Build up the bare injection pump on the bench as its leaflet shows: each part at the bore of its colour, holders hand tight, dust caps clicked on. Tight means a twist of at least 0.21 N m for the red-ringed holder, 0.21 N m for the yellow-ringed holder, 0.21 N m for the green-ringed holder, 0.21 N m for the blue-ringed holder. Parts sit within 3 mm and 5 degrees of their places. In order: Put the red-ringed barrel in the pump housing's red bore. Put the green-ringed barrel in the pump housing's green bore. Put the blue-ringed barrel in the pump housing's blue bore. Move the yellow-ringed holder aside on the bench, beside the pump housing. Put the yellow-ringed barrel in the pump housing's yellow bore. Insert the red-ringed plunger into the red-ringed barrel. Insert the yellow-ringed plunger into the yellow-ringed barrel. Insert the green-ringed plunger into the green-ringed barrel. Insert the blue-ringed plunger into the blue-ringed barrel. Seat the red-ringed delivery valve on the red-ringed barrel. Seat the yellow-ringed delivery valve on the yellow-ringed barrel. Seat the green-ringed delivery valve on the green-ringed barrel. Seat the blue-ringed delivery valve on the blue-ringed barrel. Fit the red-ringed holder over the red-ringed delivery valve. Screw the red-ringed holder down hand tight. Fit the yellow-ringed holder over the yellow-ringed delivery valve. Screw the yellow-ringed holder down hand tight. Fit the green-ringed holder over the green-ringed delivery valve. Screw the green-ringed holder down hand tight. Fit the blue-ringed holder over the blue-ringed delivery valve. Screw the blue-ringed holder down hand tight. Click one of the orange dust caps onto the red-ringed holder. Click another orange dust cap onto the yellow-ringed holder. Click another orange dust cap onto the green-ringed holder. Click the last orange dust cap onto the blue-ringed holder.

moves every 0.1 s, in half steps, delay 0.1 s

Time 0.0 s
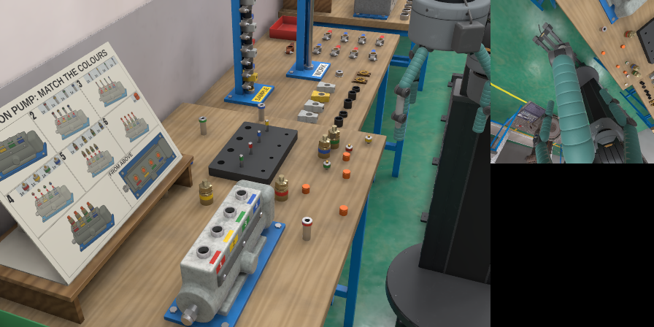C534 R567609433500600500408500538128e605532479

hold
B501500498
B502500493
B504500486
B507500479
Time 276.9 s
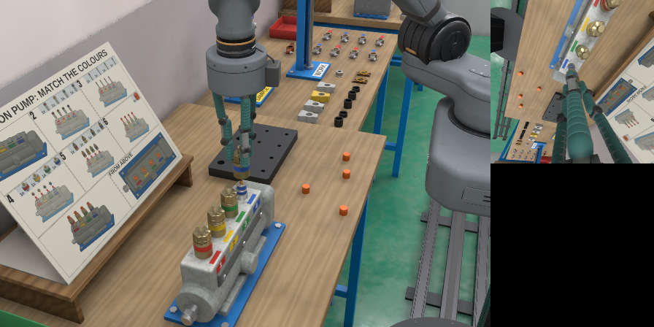C534 R493635456500600500434500425026e545543478

hold
hold
R500506500
R500514500
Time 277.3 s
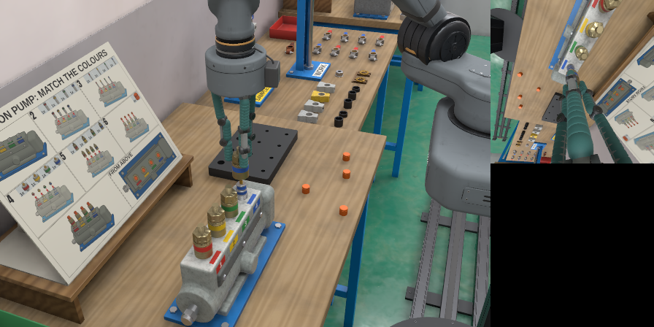C534 R493636456500600500434500425026e545544478

R502518501
R500518500
R500522500
R500524500
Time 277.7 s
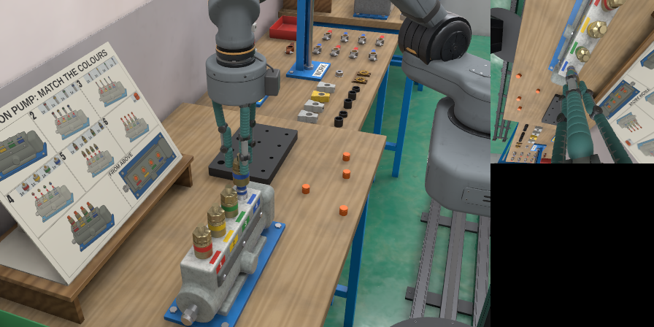C534 R493640456500600500434500425026e544545477

R500524500
R500520500
R500516500
R500510500
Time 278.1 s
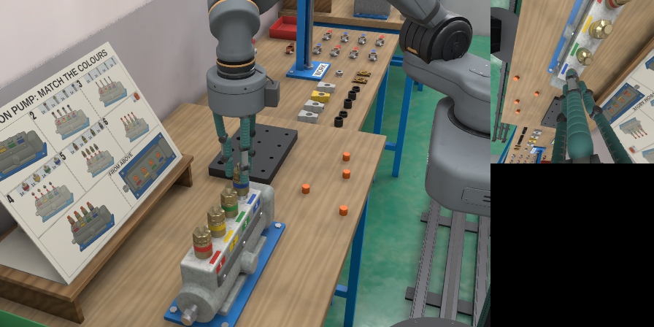C534 R493645456500600500434500425026e542547477

hold
hold
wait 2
R501500503500546500500
R501500503500592500500
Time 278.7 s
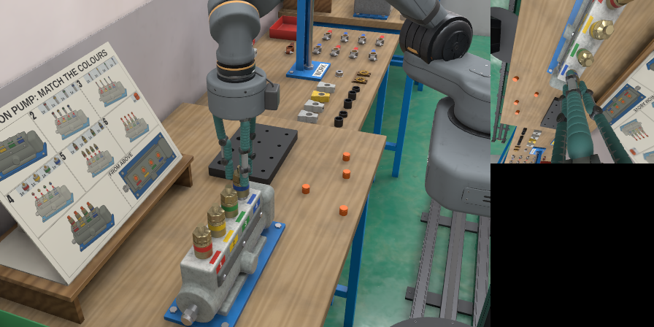C534 R493645455500600500431500428026e542547477

R501500503500610500500
R502500501500612500500
R502500501500612500500e500510500
R501500503500612500500
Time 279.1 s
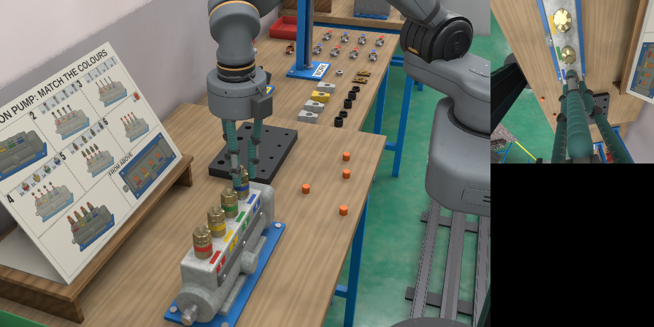C534 R493646455500600500400500500026e543548477

R501500503500612500500
R502500501500610500500
R502500501500610500500
R502500501500612500500e503510503
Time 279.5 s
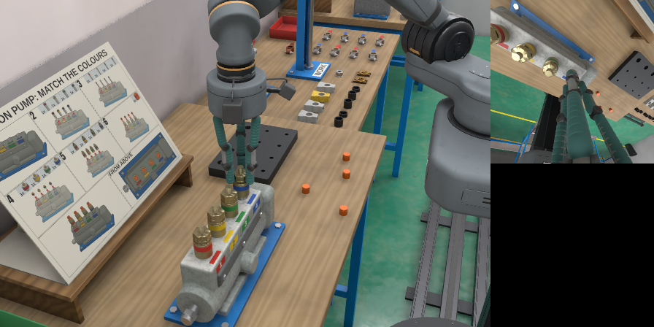C534 R493646455500600500425500566026e543549477

R502500501500612500500
R502500501498612499500
R502500501498612499500
R502500501500610500500
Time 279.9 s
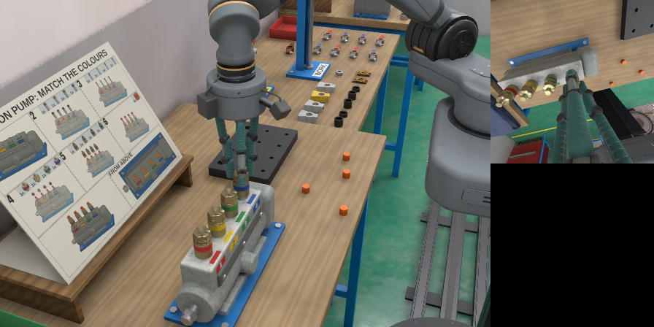C534 R493646456500600500510500600026e544550478

R502500501500610500500
R502500501500612500500
R500500500500610500500
R500500500500610500500
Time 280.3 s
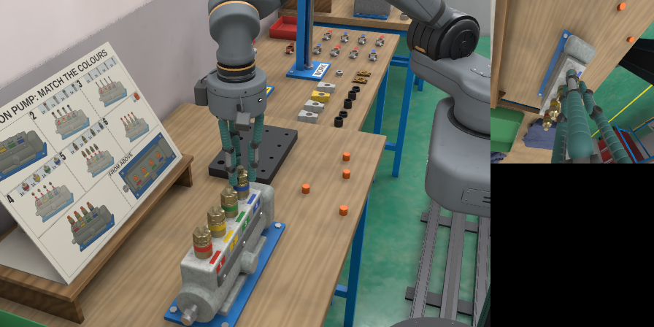C534 R493646456500600500573500568026e544551478

R500500500500612500500
R500500500500610500500e508520501
R500500500500610500500
R500500500499610502500
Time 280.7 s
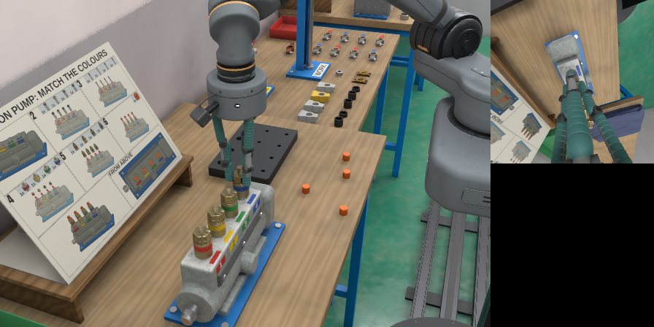C534 R493646456500600500600500492026e544553478

R500500500500612500500
R500500500500608500500
R500500500500586500500
R500500500500560500500
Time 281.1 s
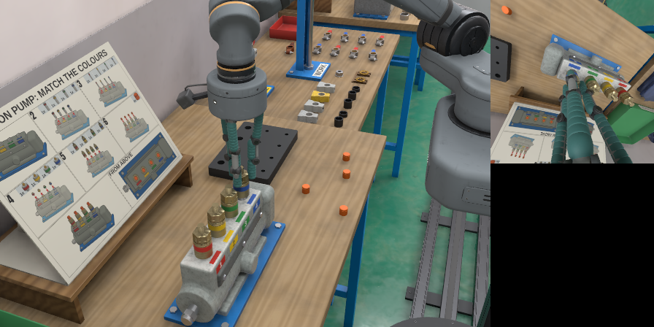C534 R493646456500600500555500417026e545556478

R500500500500532500500
hold
hold
R500500500500500500514
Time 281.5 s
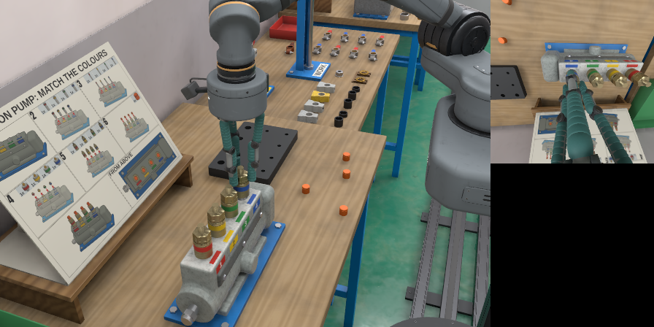C534 R493646456500600500537500407026e545556478

R500500500500500500511
hold
hold
R500502500500492500500
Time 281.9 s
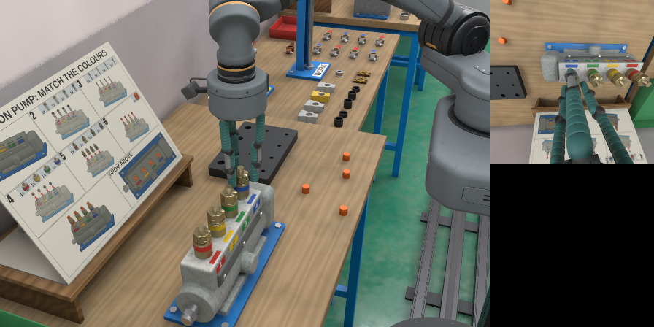C534 R493646456500600500537500407040e545556478

R500500500500454500500
R500500500500412500500e500498500
R500500500500394500500
R502500501500390500500
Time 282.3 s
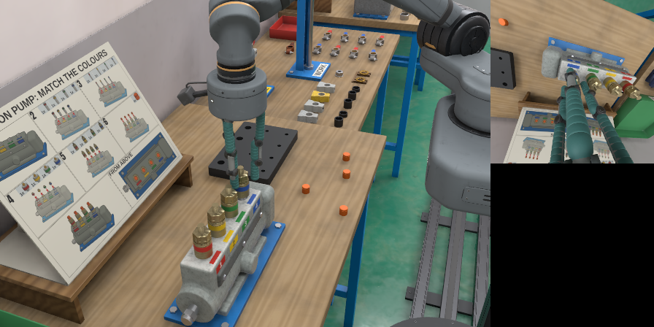C534 R493646456500600500573500432037e545555478

R500498500500390500500
R500500500500388500500
R500500500500388500500
R500500500500390500500e498498499
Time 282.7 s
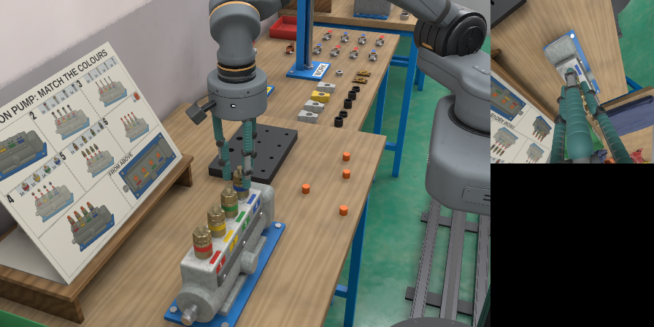C534 R493646456500600500600500508037e544552478

R500500500500390500500
R500500500500390500500
R500500500500390500500
R500500500500390500500
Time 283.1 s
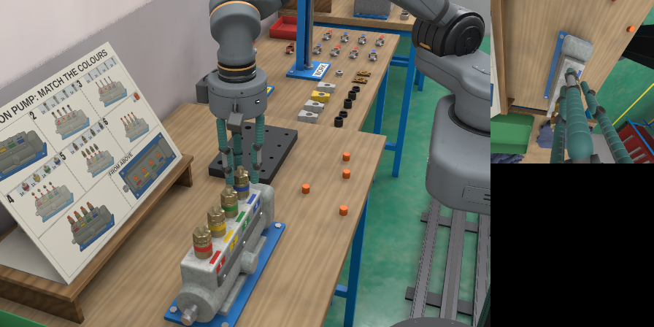C534 R493646456500600500569500572037e544552478

R500500500500388500500
R500500500500390500500
R500500500500390500500e498500499
R500498500500390500500
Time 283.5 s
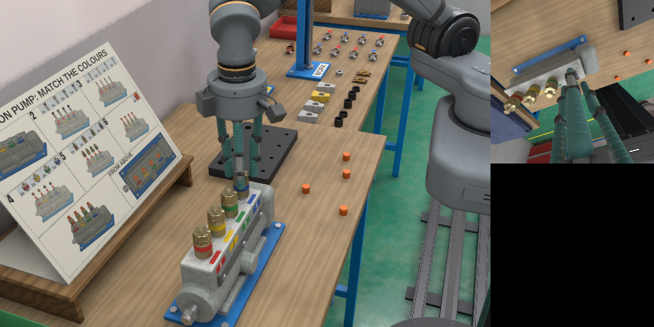C534 R493646456500600500483500599037e543550478

R499498502502388501500
R500500500502388501500
R500502500501390498500
R500500500501390498500
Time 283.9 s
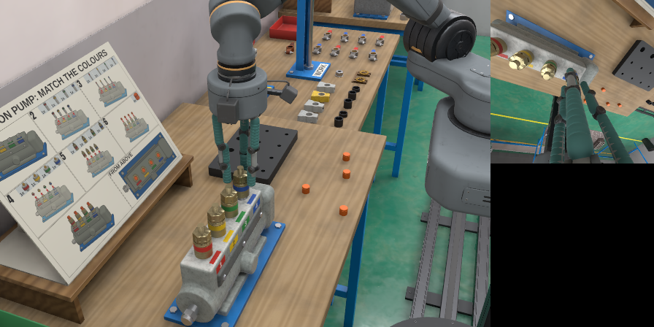C534 R493646455500600500416500554037e543548477

R500500500500390500500
R500500500500390500500e502500501
R500498500500388500500
R500500500500392500500
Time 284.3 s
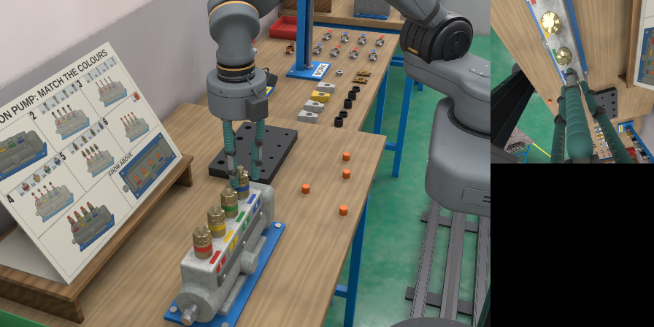C534 R493646456500600500401500484037e542548477

R500500500500408500500
R500500500502428501500
R500500500502460501500
R500500500500488500500
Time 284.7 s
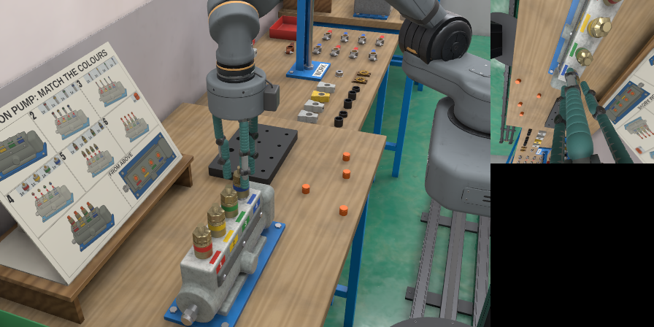C534 R493646456500600501437500422037e542547476

hold
R500500500500500500481
R500500500
hold
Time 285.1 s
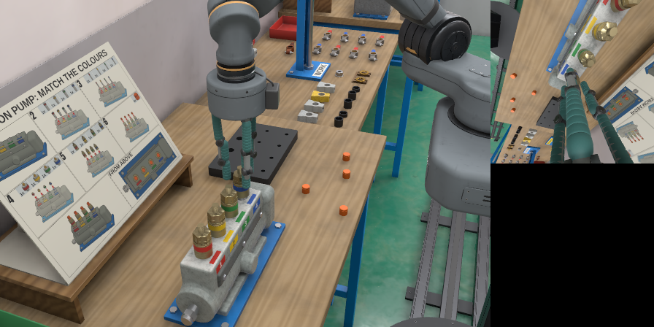C534 R493646456500600500439500421036e542547477

hold
hold
hold
hold
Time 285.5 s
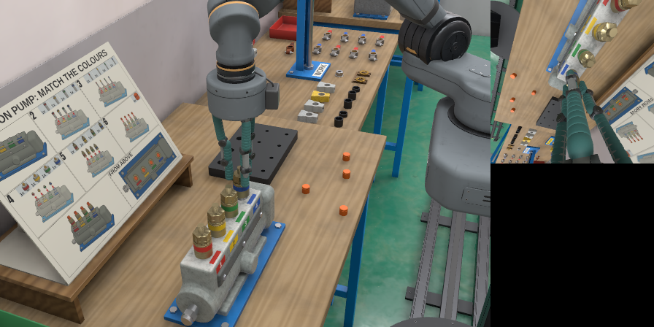C534 R493646455500600500439500421026e542547477

hold
R502500501500508500500
R502500501500546500500
R502500501500588500500
